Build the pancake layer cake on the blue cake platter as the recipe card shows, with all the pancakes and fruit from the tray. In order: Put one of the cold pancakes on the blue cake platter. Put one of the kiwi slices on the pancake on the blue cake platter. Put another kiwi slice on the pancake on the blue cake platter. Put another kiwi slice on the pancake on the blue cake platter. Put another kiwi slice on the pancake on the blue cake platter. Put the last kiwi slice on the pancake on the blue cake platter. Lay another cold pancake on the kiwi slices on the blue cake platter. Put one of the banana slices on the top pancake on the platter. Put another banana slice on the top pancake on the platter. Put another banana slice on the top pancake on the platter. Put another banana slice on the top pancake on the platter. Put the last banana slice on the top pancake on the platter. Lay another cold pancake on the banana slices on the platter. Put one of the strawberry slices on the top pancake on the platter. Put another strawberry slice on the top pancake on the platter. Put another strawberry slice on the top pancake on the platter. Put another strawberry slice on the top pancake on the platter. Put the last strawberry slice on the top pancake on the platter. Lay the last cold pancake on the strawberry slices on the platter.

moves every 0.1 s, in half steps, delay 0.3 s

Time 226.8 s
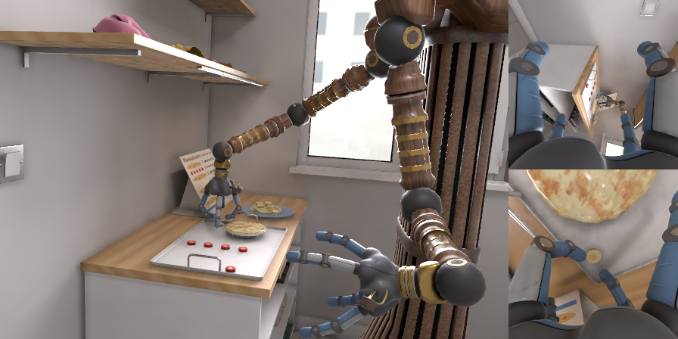C509 R471622668500600500400500499041t500470663i646500657m500531663r354500657e552511720 L539595461416525549449432447195t500610679i610500679m500390679r390500679e620566528

R503516499
R503510499
R502506501
hold
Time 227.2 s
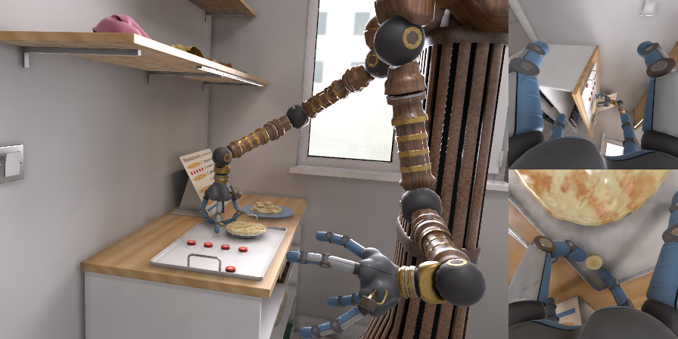C509 R471628668500600500400500499041t500470663i646500657m500531663r354500657e551514718 L539595461416525549449432447195t500610679i610500679m500390679r390500679e620566528

Rt500503500m500497500
Rt500505500m500495500
Rt500505500
Rt500505500m500495500
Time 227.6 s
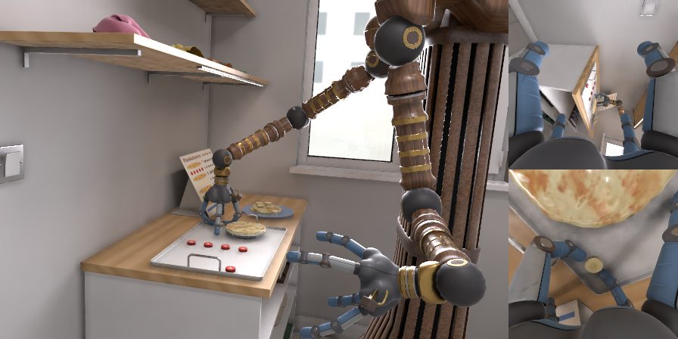C509 R471630668500600500400500499041t500470663i646500657m500530663r354500657e552515718 L539595461416525549449432447195t500610679i610500679m500390679r390500679e620566528

Rt500500499m500499500
R503502499t500501499i496500503m500497499r503500503
Rt500501499i494500505r505500504
R503500499r506500505
